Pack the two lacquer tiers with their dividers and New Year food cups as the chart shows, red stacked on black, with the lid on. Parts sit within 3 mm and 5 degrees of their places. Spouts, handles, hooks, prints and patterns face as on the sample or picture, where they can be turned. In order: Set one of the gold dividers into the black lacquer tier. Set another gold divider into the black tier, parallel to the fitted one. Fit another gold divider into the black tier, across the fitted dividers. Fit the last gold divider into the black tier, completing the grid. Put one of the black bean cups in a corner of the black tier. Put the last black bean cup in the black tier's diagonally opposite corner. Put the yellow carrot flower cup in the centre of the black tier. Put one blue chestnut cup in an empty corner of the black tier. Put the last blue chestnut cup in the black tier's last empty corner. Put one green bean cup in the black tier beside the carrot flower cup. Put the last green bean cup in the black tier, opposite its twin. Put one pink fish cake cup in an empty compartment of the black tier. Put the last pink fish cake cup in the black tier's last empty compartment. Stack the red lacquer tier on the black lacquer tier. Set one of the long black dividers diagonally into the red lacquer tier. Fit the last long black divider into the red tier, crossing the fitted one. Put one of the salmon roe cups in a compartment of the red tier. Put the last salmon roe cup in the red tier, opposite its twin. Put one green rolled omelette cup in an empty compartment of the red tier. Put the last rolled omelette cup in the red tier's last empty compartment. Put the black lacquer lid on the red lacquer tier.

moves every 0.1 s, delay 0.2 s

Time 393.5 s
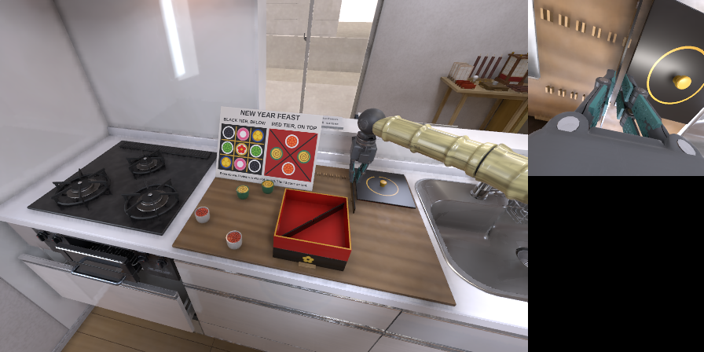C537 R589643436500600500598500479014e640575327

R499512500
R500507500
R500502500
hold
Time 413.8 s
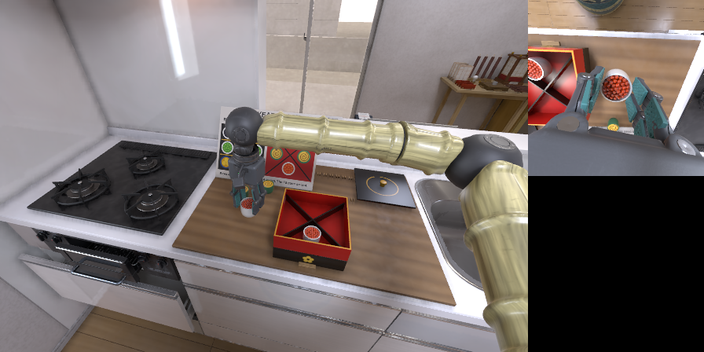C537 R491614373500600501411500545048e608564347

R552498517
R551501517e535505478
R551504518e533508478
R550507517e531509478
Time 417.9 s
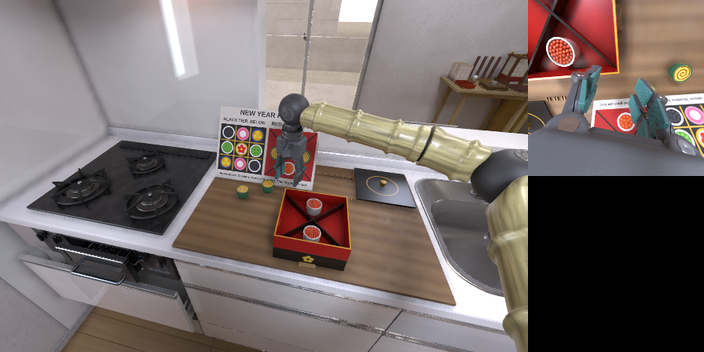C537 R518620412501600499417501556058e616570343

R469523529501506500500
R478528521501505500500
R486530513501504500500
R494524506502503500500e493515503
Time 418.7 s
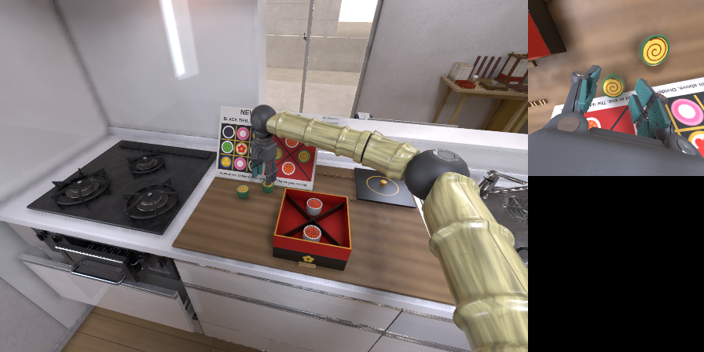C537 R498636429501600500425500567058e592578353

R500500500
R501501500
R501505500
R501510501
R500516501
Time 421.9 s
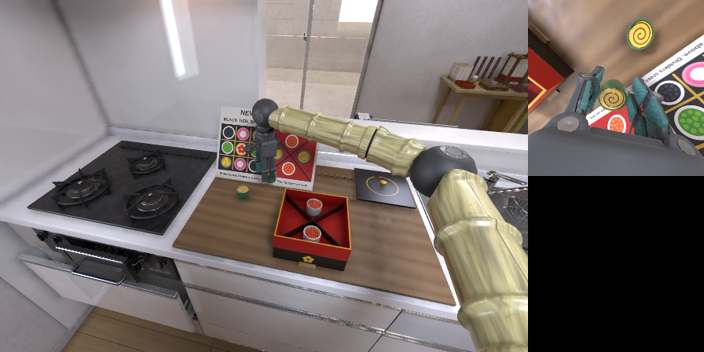C537 R500628428501600500470500595049e595573352

R503486494500519500500
R504487494500519500500
R504488493500518500500e506498498
R504489492499518500500e506499498
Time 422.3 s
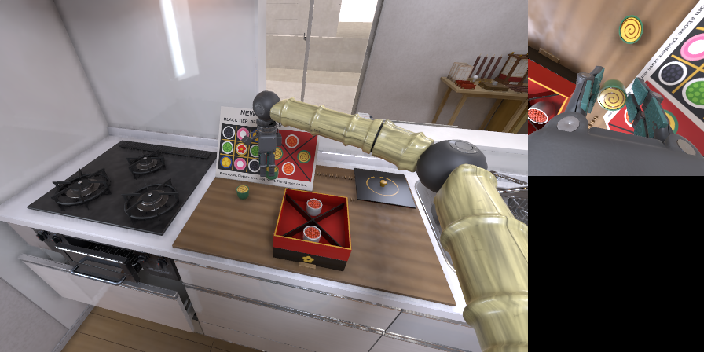C537 R501622425501600501498499600049e597569351

R504490492499519500500
R504490492500519500500
R505491491500518500500
R506492491500518500500
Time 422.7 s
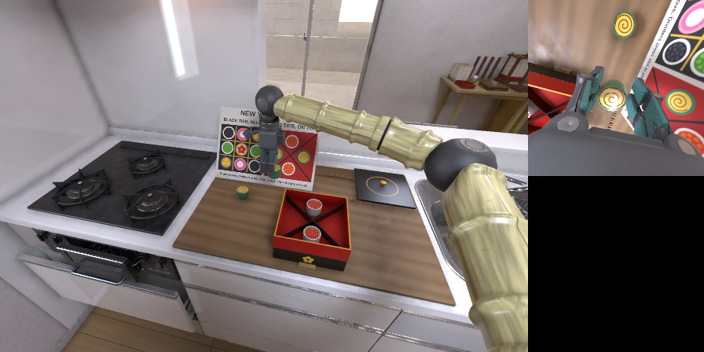C537 R503618422501600500526500596049e601568350

R505492490500519500500
R505493489500519500500
R506493489500518500500
R507495489500518500500
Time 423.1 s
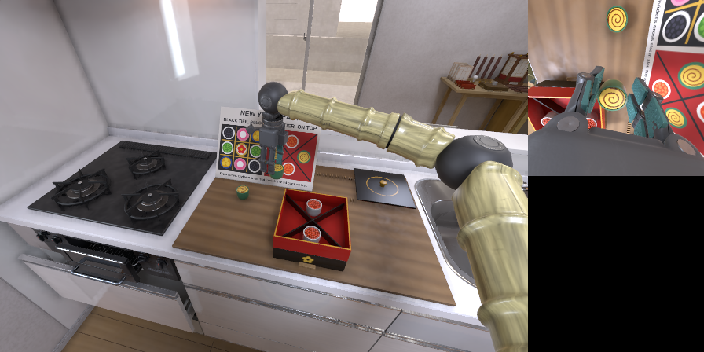C537 R505615418500600500550499587049e604566349

R506496488499518500500e509500496
R507497488499519500500
R507497487500519500500
R507497486500518500500
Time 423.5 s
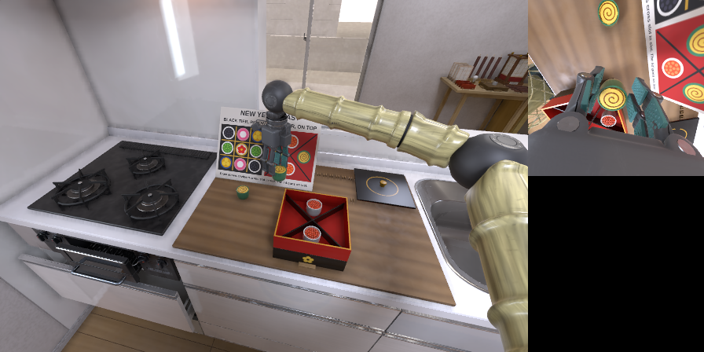C537 R509612413500600500574500567049e610564346

R508498486499518500500
R508499486499519500500
R508499485500519500500
R508499485500518500500e513501493
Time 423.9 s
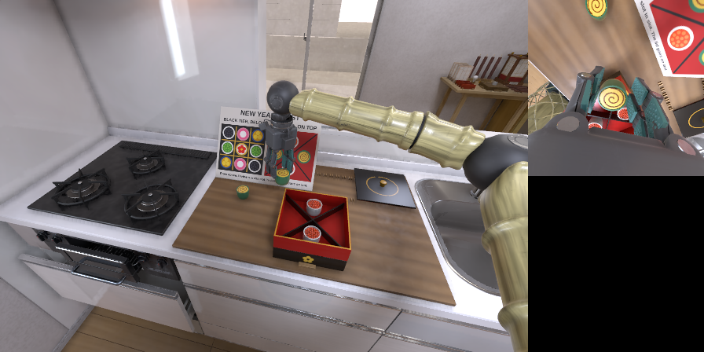C537 R512611407500600500590500543049e615563343

R508500485500518500500e511502494
R508501486500518500500e512500493
R508500486499518500500e513499492
R508500486499519500500e511499493
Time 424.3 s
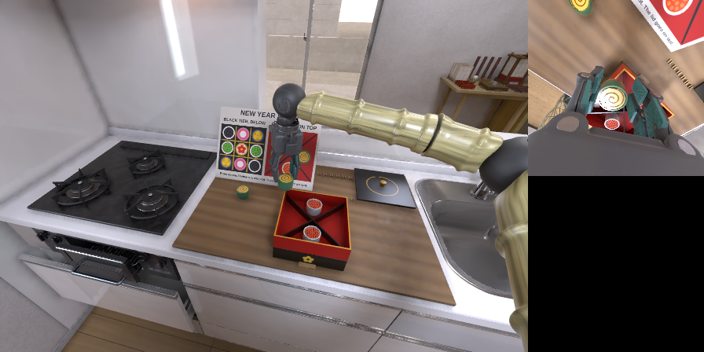C537 R516611400500600501599500516049e621563340

R508501486500519500500
R508502486500518500500
R508502486499518500500
R507502487499518500500
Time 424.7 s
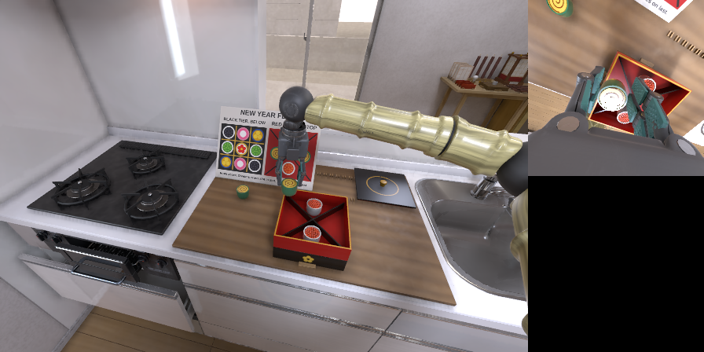C537 R519611395500600501600500490049e625562337

R506502487500518500500e509502494
R506503487500519500500
R507504488499519500500
R506506489499519500500
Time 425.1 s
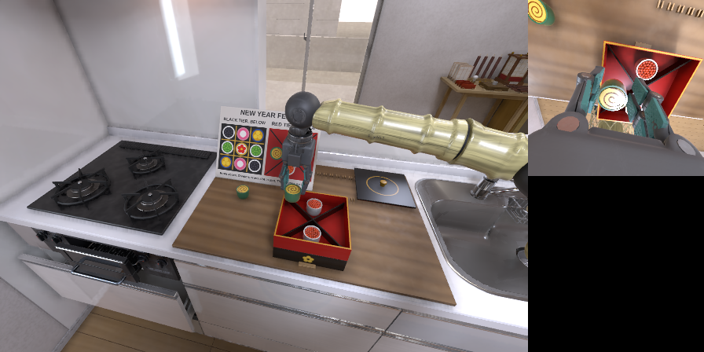C537 R523613388500600501592500460049e631562333

R505506490500518500500
R504507492500516499500
R503508494500514500500
R501505497500508500500
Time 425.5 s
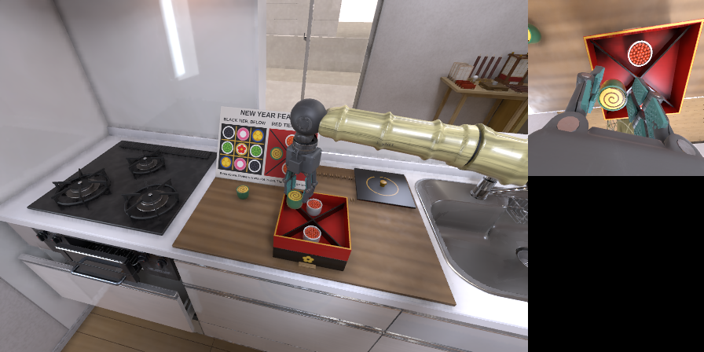C537 R525615384500600501579500438049e634562331

hold
hold
hold
R500503500500501500500
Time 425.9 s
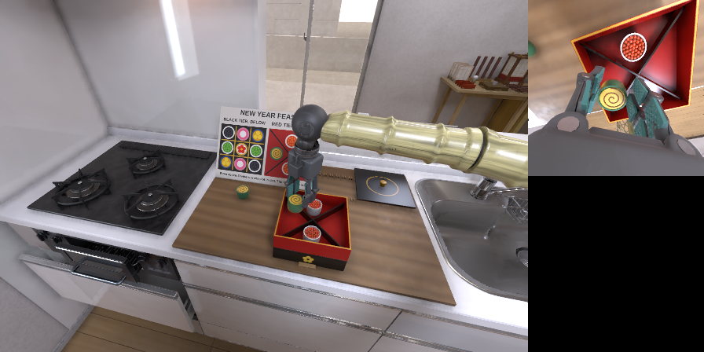C537 R526617383501600501570500428049e635562330

R500505500500503500500e501505500
R500504500e501505500
Re501504500
hold
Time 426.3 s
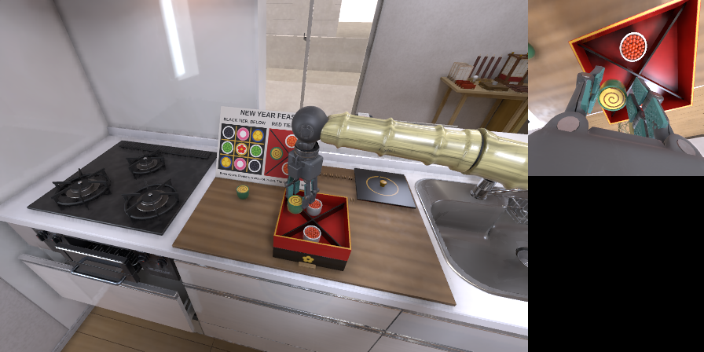C537 R526619383501600501568500427049e635563330

hold
R499504500
R499509500
R499513499
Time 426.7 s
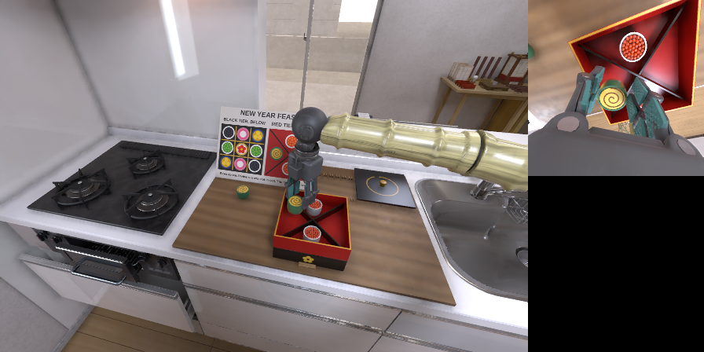C537 R526620383501600501568500427049e635564331

R499516499
R500519500
R500519500
R500516500
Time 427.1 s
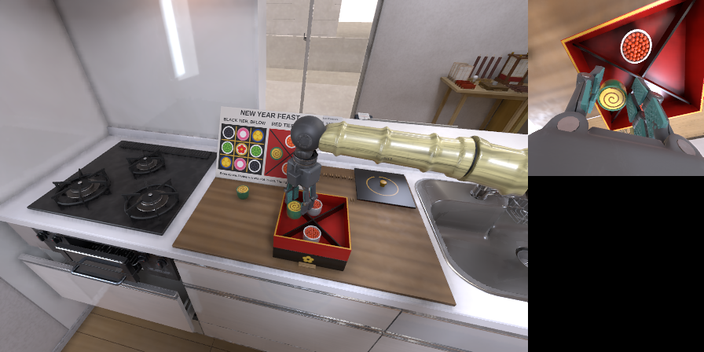C537 R526625383501600501568500427049e635566331

R499512499
R499508500
R500506500500500500504
R500503500
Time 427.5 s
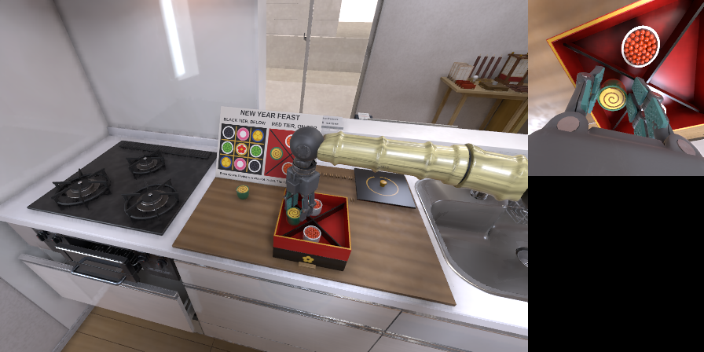C537 R526632383501600501568500427049e635569331

hold
hold
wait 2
R500494500
R499487500e500498500
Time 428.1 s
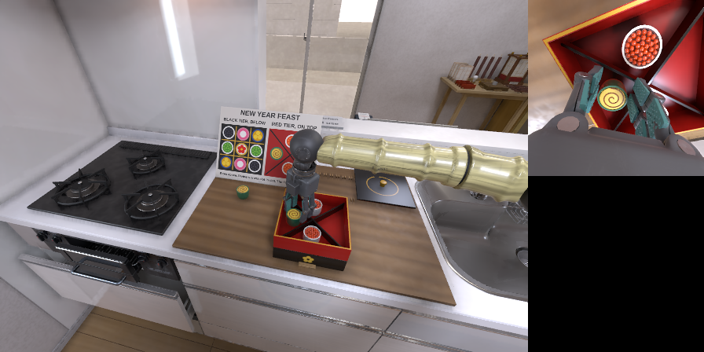C537 R526633383501600501568500427053e635570331

R496480502
R492476507500501500505
R480477518500502500500
R467483528500502500500
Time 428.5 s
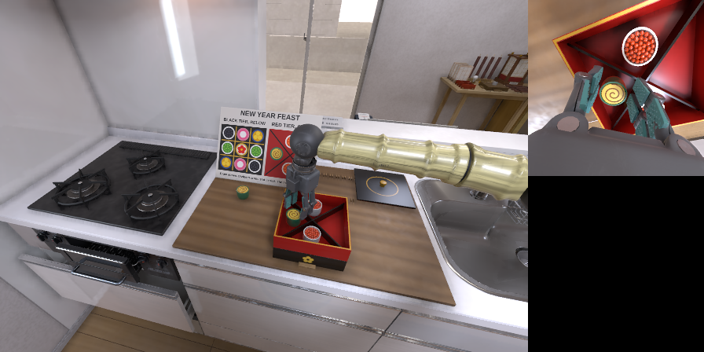C537 R525627384500600501568500427053e633567332

R460491534500502500500e457495527
R458494536500502500500e454500527
R459497536e453501525
R460499536501502500500e453499522
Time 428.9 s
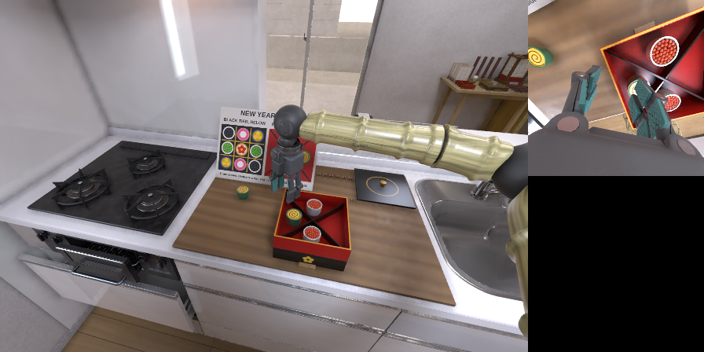C537 R511620396500600500565500424058e616564343

R459504536501502500500e452501520
R459507535501502500500e452504518
R461514534501502500500e452508516
R464521532501503500500e455513513
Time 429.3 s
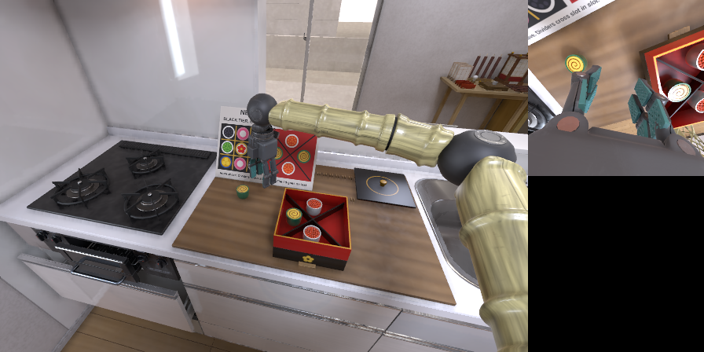C537 R493620411501600499563499423058e595564352

R473529524
R482532515502501500500
R492527507502501500500
R498517503
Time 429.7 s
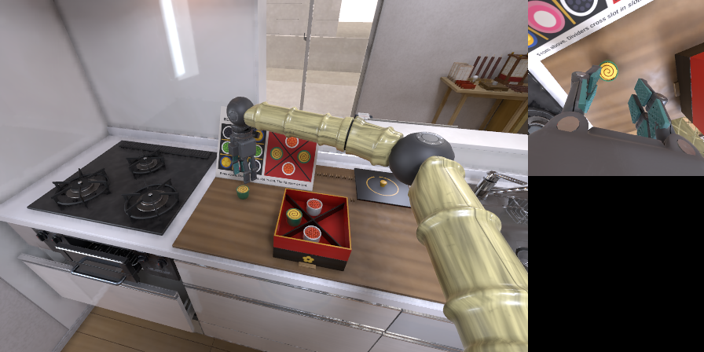C537 R479631423501600499561499421058e578571356

R500508500
R500503500
hold
hold
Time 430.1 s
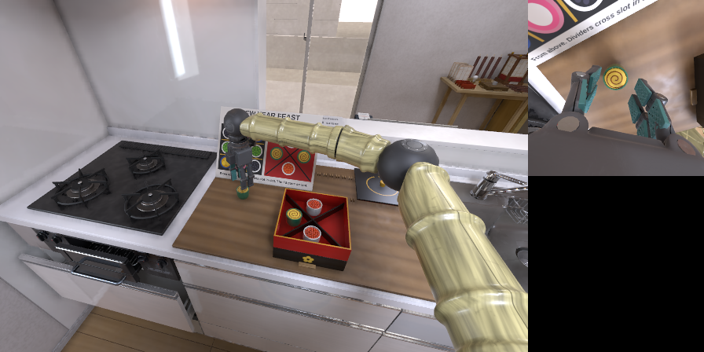C537 R478637425501600500560500420058e577573357

R500505500
R500511500
R500516500
R500518501
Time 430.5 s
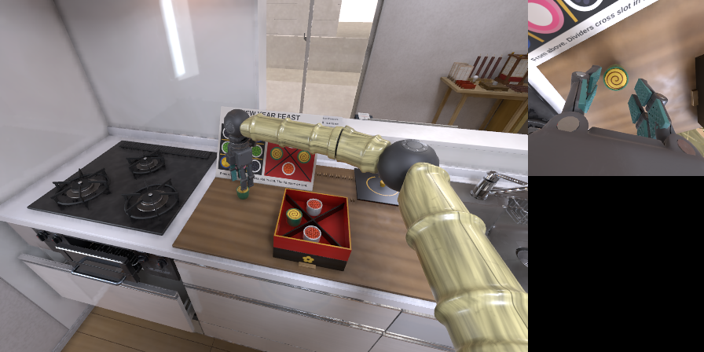C537 R478638425501600501560500420058e577573357

R500517500
R500513500
R500507500
hold
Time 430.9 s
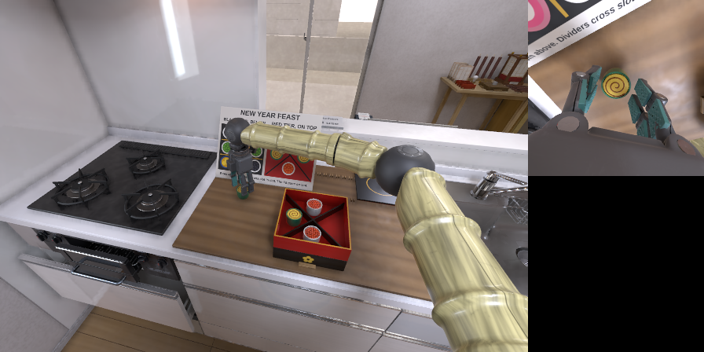C537 R478646425501600501560500420058e577578357

hold
R500500499500500500489
hold
R500500500
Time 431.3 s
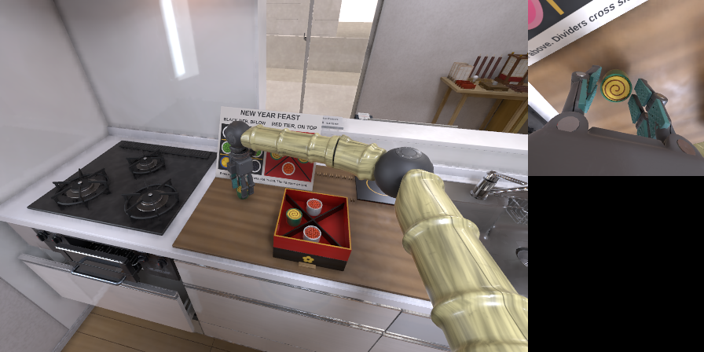C537 R478647425501600501560500420058e577578357

hold
hold
hold
R500494500
R500487500
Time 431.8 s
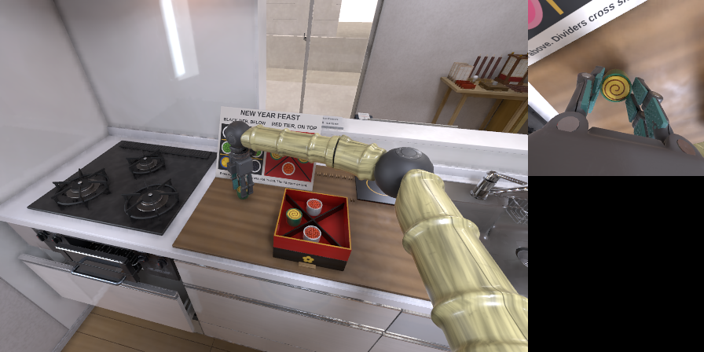C537 R478647425501600501560500420048e577578357

R501479500500495500500
R501474499500490500500
R502470498500485500500e504488499
R504469496500482500500
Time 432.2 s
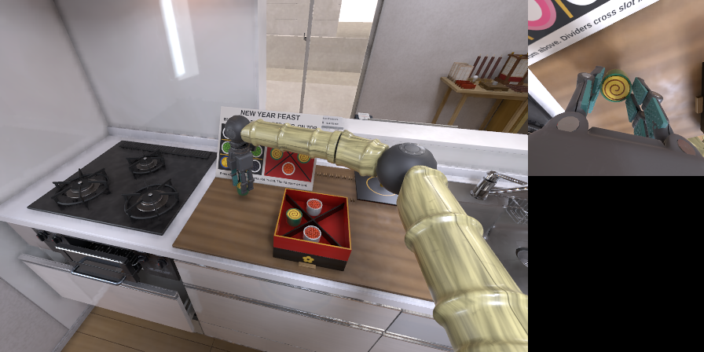C537 R478641425501600501564500423048e577575357

R507470494500481500500
R509472493500481500500
R511476492499481500500
R512479492499482500500
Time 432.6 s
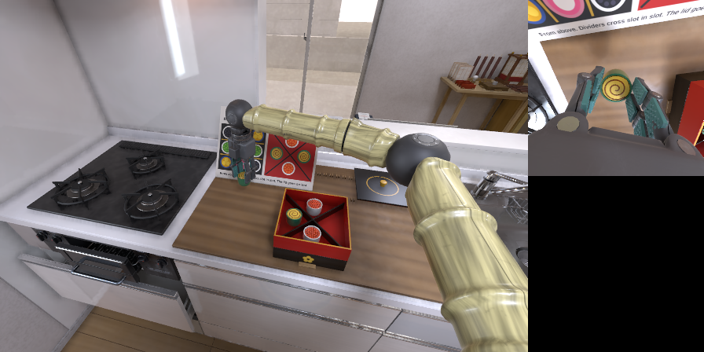C537 R481626423501600501584500446048e582567356

R513480491500482500500
R515483489500481500500
R516485487500481500500
R518486487500481500500e521499494
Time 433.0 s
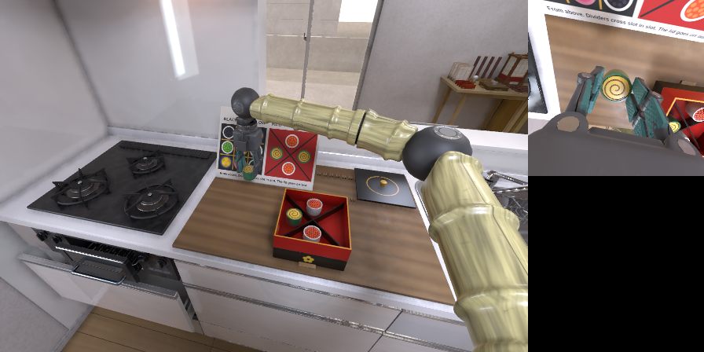C537 R487618419500600501596500473048e589563354

R518488487499481500500e521499493
R520490486499482500500e522496492
R520491485500482500500e522498492
R521492484500481499500
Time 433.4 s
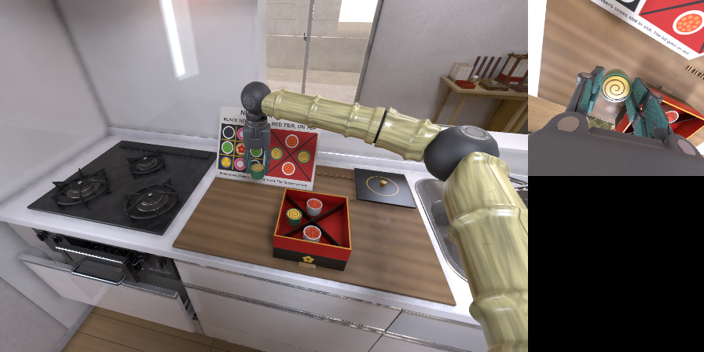C537 R494613413500600501600500498048e596562351

R522494484499481499500
R523495484499482500500
R523497483499481500500
R525498482500481500500
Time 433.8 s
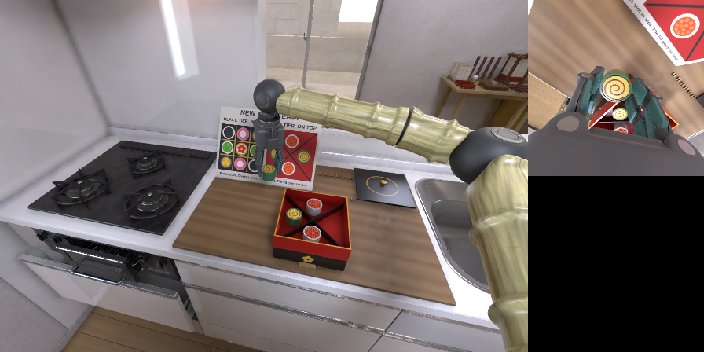C537 R505610406500600501596499529048e610561346

R525498481500481500500
R525499481499482500500e526506486
R525500481499481499500
R525501482499481500500
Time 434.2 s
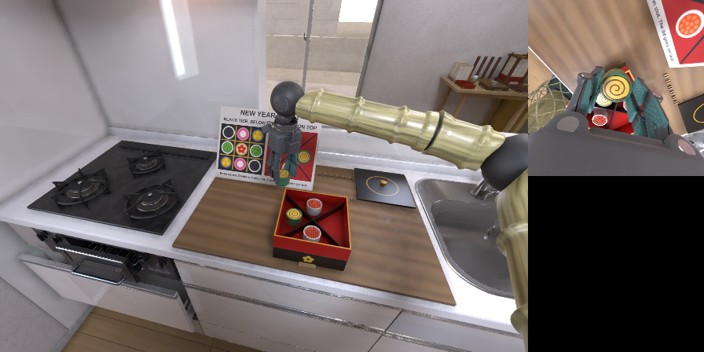C537 R516609398500600501583499555048e622562340

R525500482500481500500
R526500481500482500500
R525501482499482500500
R524502483499481499500e522505483
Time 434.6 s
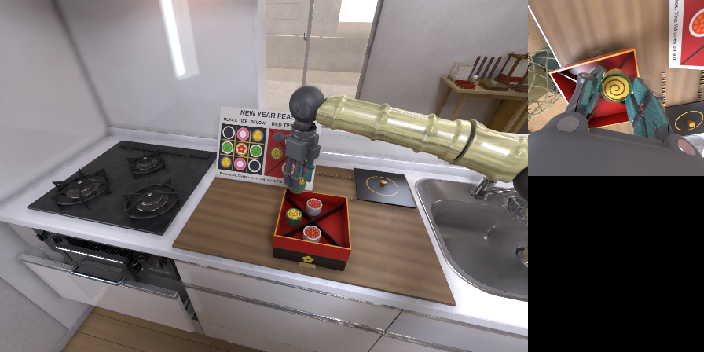C537 R528609390500600501564499577048e633563332

R524503482500481499500e522507482
R524503482500481500500e522507481
R524503483499481500500
R523505484499481500500
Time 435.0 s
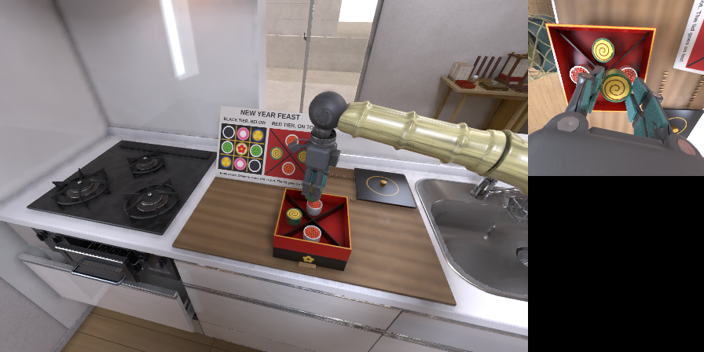C537 R538611382500600501539499592048e644566324

R520507484499482500500
R519508485500482499500
R516509488500483499500
R512511491500486500500e511509488
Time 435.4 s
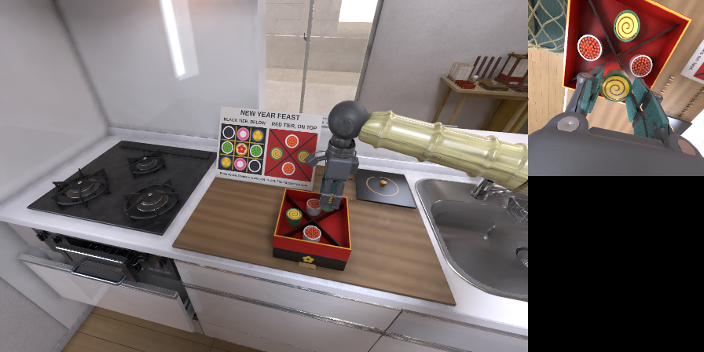C537 R548614375500600500511499599048e652568315

R507511495500491500500e505510494
R502509498499495500500
R500505500
hold
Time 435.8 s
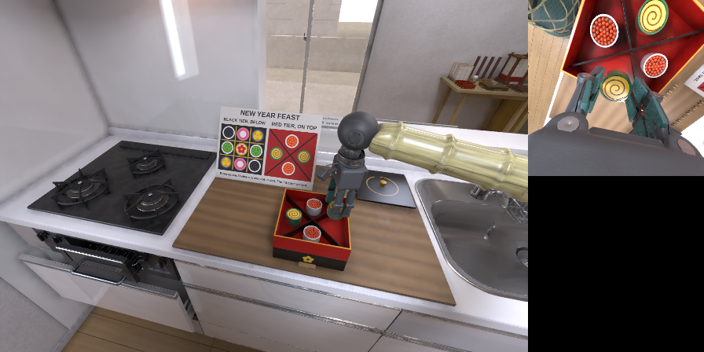C537 R552618373500600500496500600048e655571312

hold
hold
R499504500
R499509500
R499514500
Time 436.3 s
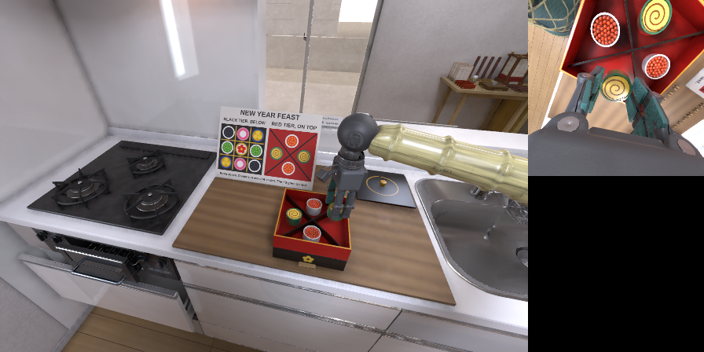C537 R552619373500600500495500600048e655572312

R499517500
R499519500
R499518500
R499515500501499500500
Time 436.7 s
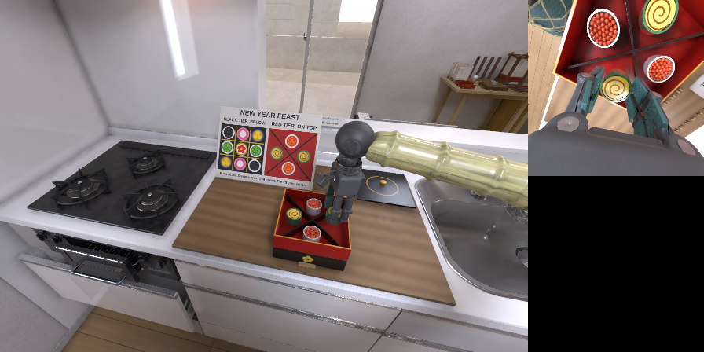C537 R551626373500600500495500600048e655574312

R500512499
R500509499e501507500
R500506500500500500505
R500503500
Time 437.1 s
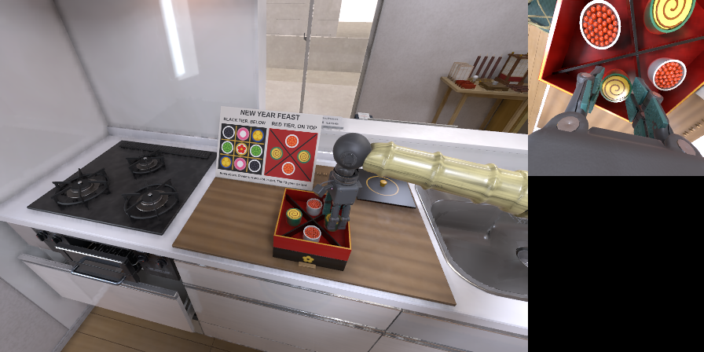C537 R551631373500600500495500600048e656576312

hold
hold
R499500500
hold
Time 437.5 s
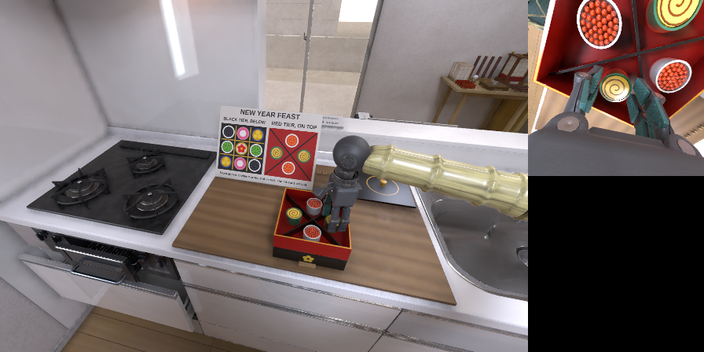C537 R551633373500600500495500600053e656577311

hold
hold
R499495500
R500489500
R502481502
